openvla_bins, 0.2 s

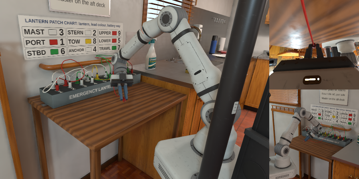R -53 40 876, 14 89 -43, 96 -2 27, 13. Base. Camera 392, 6 -94 -33

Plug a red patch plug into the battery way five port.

127 93 132 152 122 136 15 128 128 128
